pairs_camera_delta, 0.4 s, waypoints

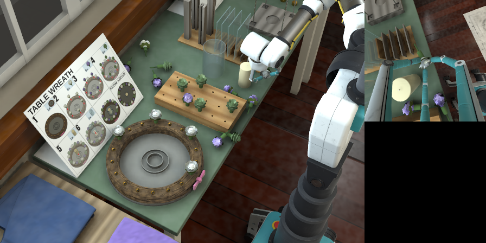R 320 -187 1915, 27 21 94, 25 93 -28, 33, tips 0 -21 198, 21 12 199, -20 11 199. Base. Camera 2229, -1 -62 -78

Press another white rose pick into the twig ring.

position x=-83 y=+17 z=-145 rotation rx=-20.8 ry=+1.4 rz=-6.6 grip=-15 thumb thumb_x=+0 thumb_y=+15 thumb_z=-5 index index_x=-25 index_y=-13 index_z=-9 middle middle_x=+23 middle_y=-13 middle_z=-9 | base forward=+0 left=+0 turn_left=+0.0
